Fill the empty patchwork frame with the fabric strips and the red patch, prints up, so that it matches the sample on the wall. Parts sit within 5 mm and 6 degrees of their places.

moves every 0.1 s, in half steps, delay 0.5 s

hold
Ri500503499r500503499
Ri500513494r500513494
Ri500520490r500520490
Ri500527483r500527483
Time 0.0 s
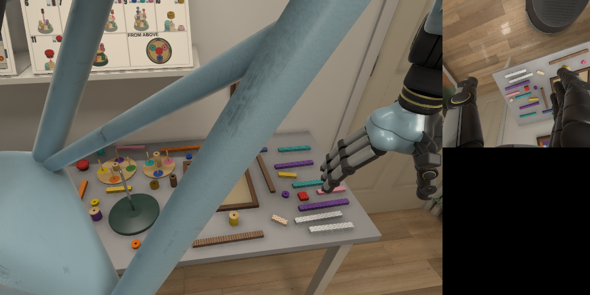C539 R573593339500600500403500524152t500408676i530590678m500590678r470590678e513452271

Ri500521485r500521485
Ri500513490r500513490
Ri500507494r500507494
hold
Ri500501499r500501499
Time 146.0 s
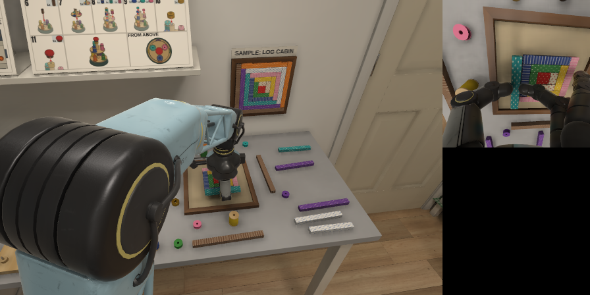C539 R497659392499600507486493599010t500481658i530615665m500514661r470615665e468541286

R498514504
R500508506
R500504506
hold
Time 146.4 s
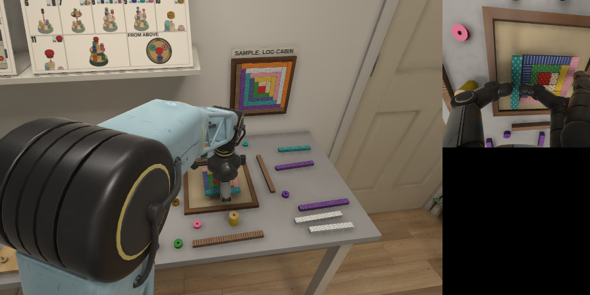C539 R497661391498600508487492599010t500481658i530615665m500514661r470615665e469541286

hold
hold
Rt500501499m500499499
R500502500t500501500m500499500
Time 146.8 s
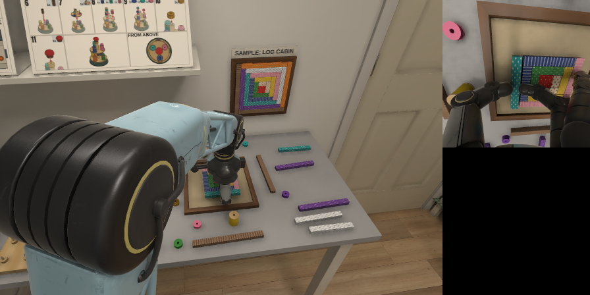C539 R497664393498600508486492599010t500481658i530615665m500514661r470615665e469542288

R500500500t500499500m500501500
R500498500
R502490502t500498500m500502500
R504482504500498498500t500495500i500505496m500505500r500505497
R504478504500496498500t500493500i500507494m500508500r500507495
R506478504500496500500t500490500i500507494m500510499r500507494
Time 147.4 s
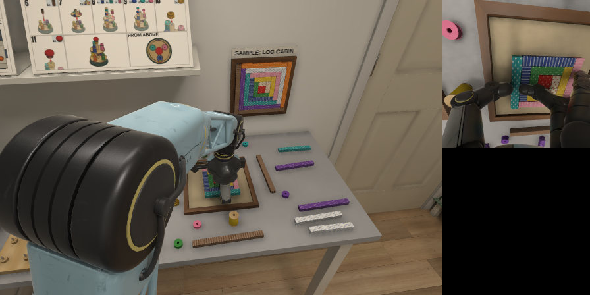C539 R497664393498600508486492599010t500481658i530615665m500515661r470615665e469542288

R513480511500492500500t500489500i500505496m500511499
R521480519500488498500t500489500i500503497m500511499r500503497
R527480523500484498500t500488506m500511504
R533480526500480496500t500488511i500501499m500511509
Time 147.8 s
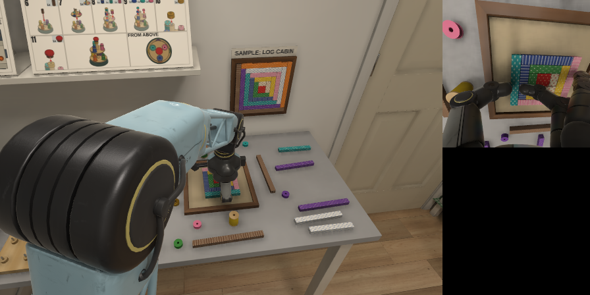C539 R498660393499600508485492598019t500477658i530619662m500519661r470619662e469542287

R536482530500480496500t500489514i500505496m500507511
R536484530498478496500t500490512i500505496m500511513
R538488532500478496500t500490507i500502498m500511509
R540492534500476496500t500490503m500512505
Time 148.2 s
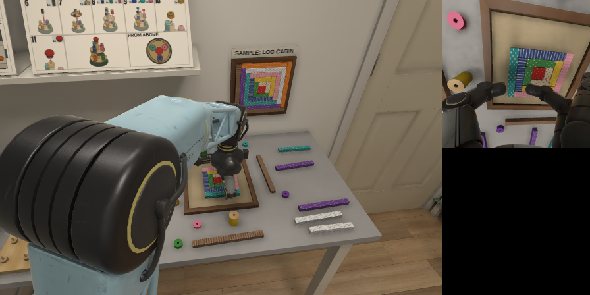C539 R501657396499600508478492597041t500466658i530623659m500531660r470624658e471543289

R542494534500476496500t500490501i500501499m500511502
R542494534502476496500t500489500m500511501
R540494534502476496500t500488500i500503497m500511500
R540496534502476496500t500488500m500511500
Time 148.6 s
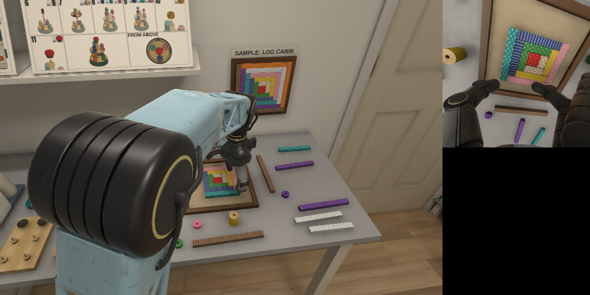C539 R509653402501600507462493592070t500452674i530625657m500545675r470624657e475545294

R542498534502476496500t500488500m500511500
R542496534502476496500t500488500m500511500
R542498534502476496500t500488499m500511499
R542500534502476496500t500488499m500511499
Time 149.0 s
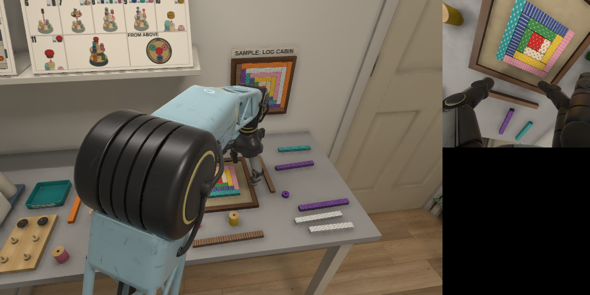C539 R518651410502600508446494584098t500438676i530623659m500560679r470624657e480549300

R540500534502476496500t500491500m500510499
R540500534502476496500t500493500m500506500
R542500534504476496500
R542500534504476496500t500499500
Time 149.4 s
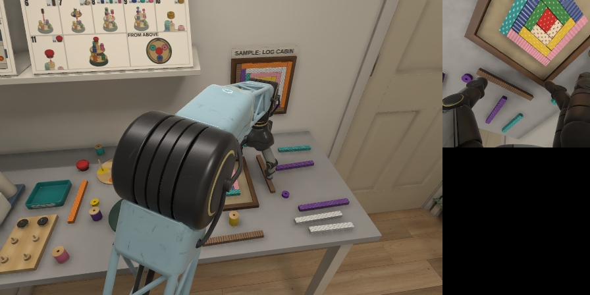C539 R527651418502600510431495572126t500424676i530622659m500573679r470624657e486553307

R540500534502476496500
R540500534502476496500
R542502534504476496500
R542502534504476496500
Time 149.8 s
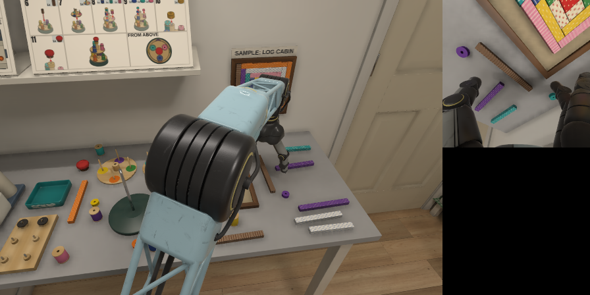C539 R536650425503599511419496558148t500414676i530622659m500585678r470624657e493558312

R540502534504476498500
R542502534504476498500
R544504534504476496500
R540504534504476496500
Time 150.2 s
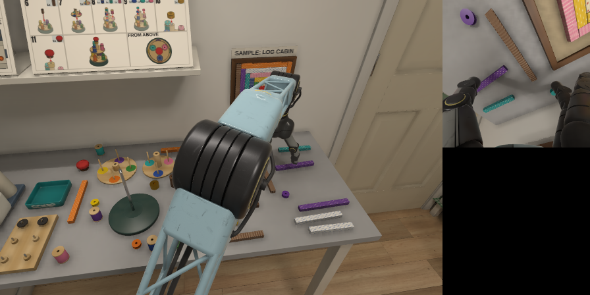C539 R545651433503599514409497542148t500413676i530622659m500585678r470624657e500565318

R538506532504476498500
R540506532504478498500
R538508532504478498500
R536508532504478498500
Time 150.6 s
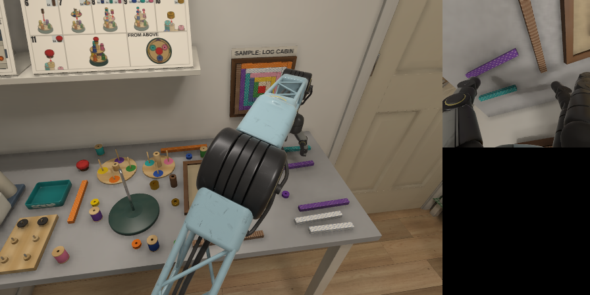C539 R554651440501599516403497524148t500413676i530622659m500585678r470624657e507573324

R535508528504482498500
R529510524504484498500
R521512517502488498500
R515512513502492498500
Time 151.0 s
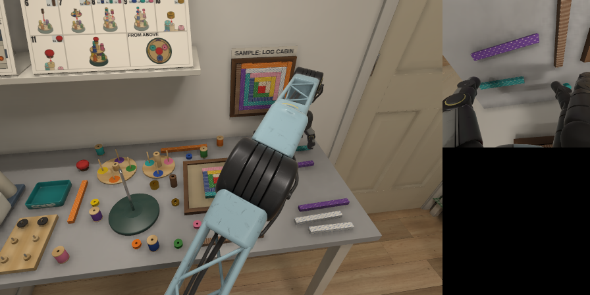C539 R564652448499598519400498504148t500413676i530622659m500585678r470624657e514584330

R511512513502492500500
R511510511502494500500
R508510506
hold
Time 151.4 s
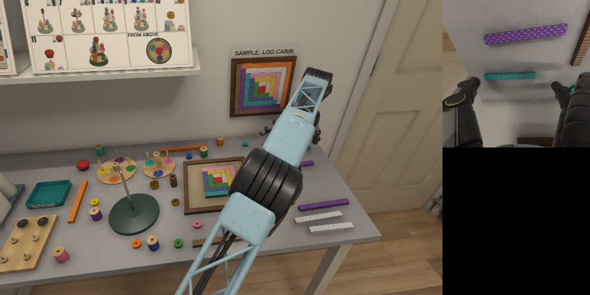C539 R570654453498598521400499492148t500413676i530622659m500585678r470624657e518594336

hold
R500500500500498500500
hold
hold
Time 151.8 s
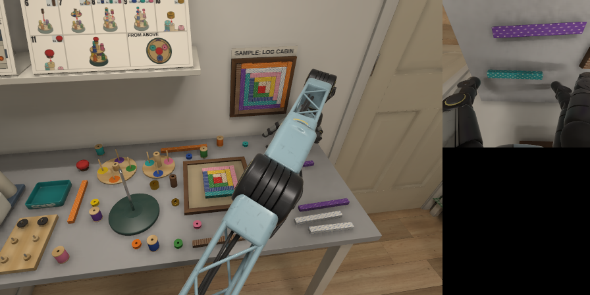C539 R572657455497598522401499487148t500413676i530622659m500585678r470624657e520599339

R500510500
R500522500
R500530500
R500526500
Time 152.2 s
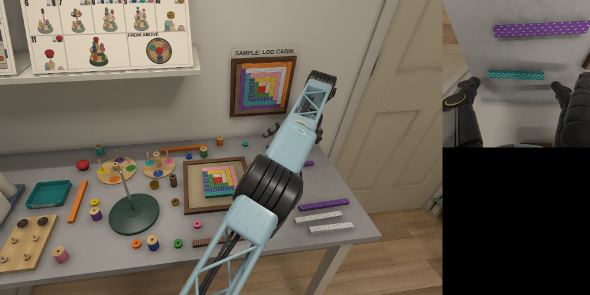C539 R572657455496598522401499487148t500413676i530622659m500585678r470624657e520599339

R500518500
R500510500
hold
R500502500
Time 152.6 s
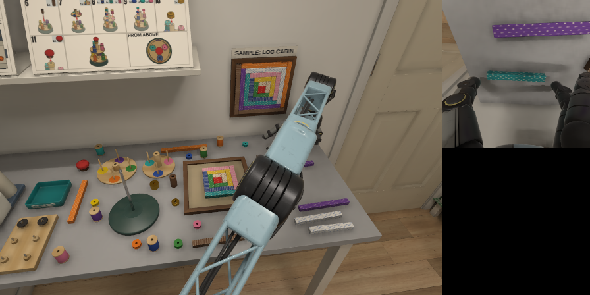C539 R572661455496598522401499487148t500413676i530622659m500585678r470624657e520599338

hold
hold
Rt500502500i500503498m500498500
Rt500505500m500495500
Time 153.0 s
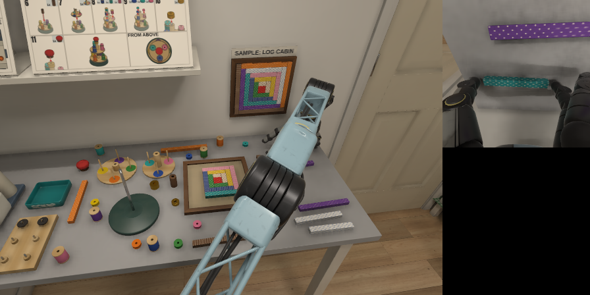C539 R572664455497598522401499487148t500413676i530622659m500585678r470624657e521599338

Rt500505500m500495500
Rt500504500m500495500
Rt500503500m500495500
Rm500495500
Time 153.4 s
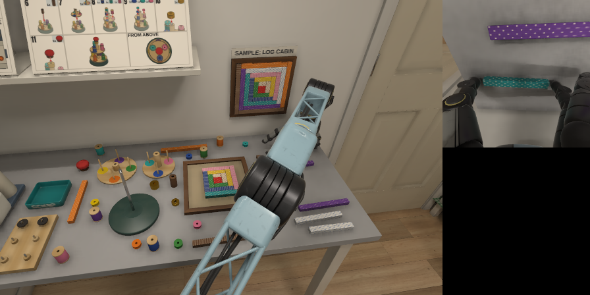C539 R572664455497598522401499487147t500414676i530623659m500584678r470624657e521599338

Rt500499500m500499500
Rt500501501i500496504m500497501r500496503
Rt500503501i500494505m500495501r500494505
Ri500493506r500494505
Rr500495504
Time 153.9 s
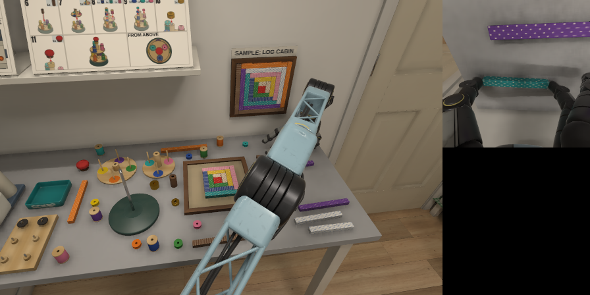C539 R572664455497598522401499487135t500418676i530625657m500577678r470624657e521599338

Ri500495504r500495504
Rr500496503
R498496498
R494480492500504500500
R487462485502508502500
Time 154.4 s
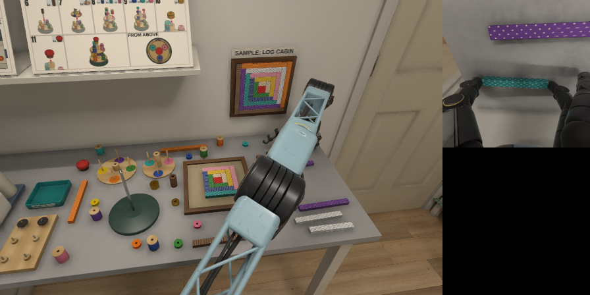C539 R572664455497598522401500487134t500419676i530618662m500576678r470618662e521599338

R476458469502514502500
R466468454500522500500
R459470446498524500500
R453476441498528500500e449412445
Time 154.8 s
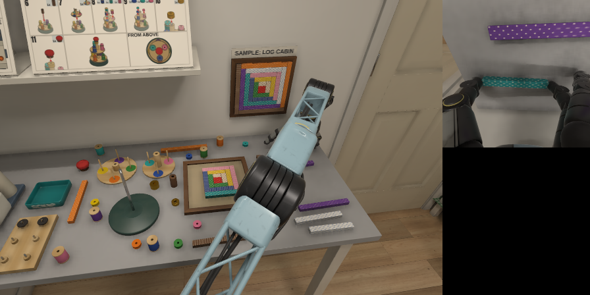C539 R572663455497598522401499487134t500419676i530615665m500576678r470614665e520597337

R447482437500532500500e447414439
R440484433500534500500
R434488428498536500500e443426437
R422490430498540502500e435432438
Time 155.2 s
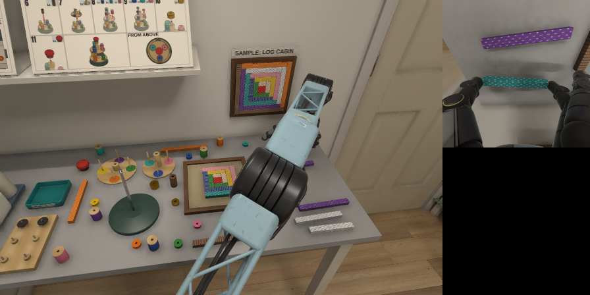C539 R565655446500597523400499502134t500419676i530614665m500576678r470614665e515581326

R412490429498546502500e423436442
R400492430498550500500e415442445
R387494436496550500500e414450451
R385498442496552502500
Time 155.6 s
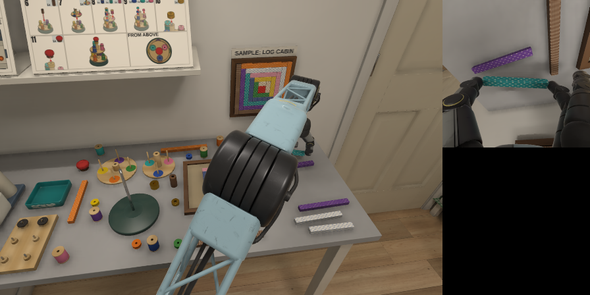C539 R555652434505597523403499524134t500419676i530614665m500576678r470614665e502563312

R380500453498552502500
R376500463498552502500
R375502471496552502500
R373506479496550502500
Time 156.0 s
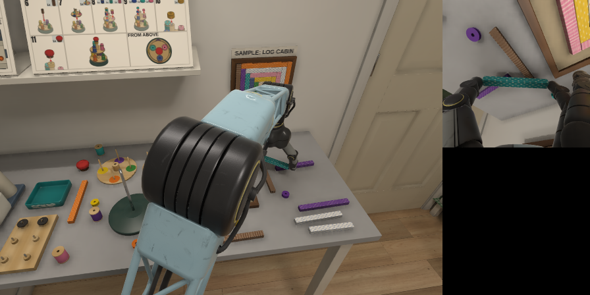C539 R531650417513597518420499560134t500419676i530614665m500576678r470614665e484550300

R375510487498548500500
R380516492498544500500
R404522495498536502500
R436526495500524502500
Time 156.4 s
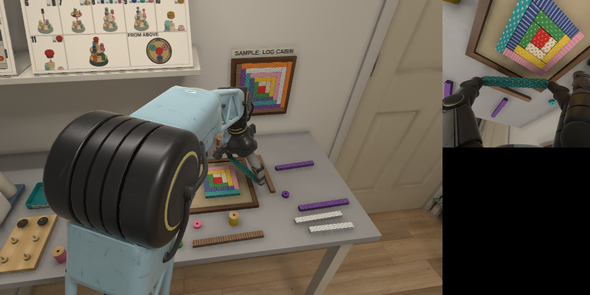C539 R508651409518598513446499584134t500419676i530614665m500576678r470614665e470544293

R468520496500512502500
R488508497
hold
hold
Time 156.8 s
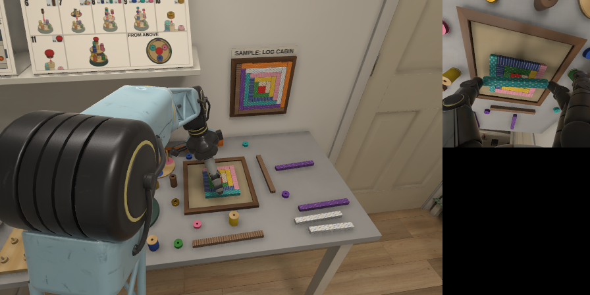C539 R482653406521598505478500598134t500419676i530614665m500576678r470614665e462544295

R502500502
R502506500502498502500
R502512498502498506500
R502520498
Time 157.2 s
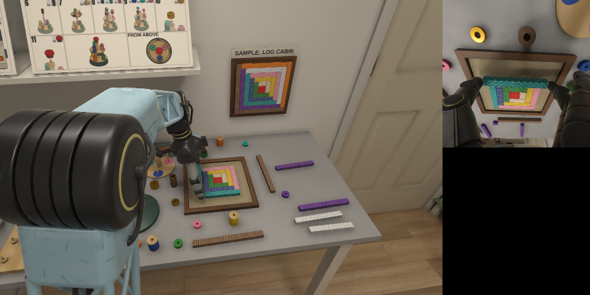C539 R476657405521598503486500599134t500419676i530614665m500576678r470614665e461544296

R502524500
R504518500
R508508500
R506504502502500500500
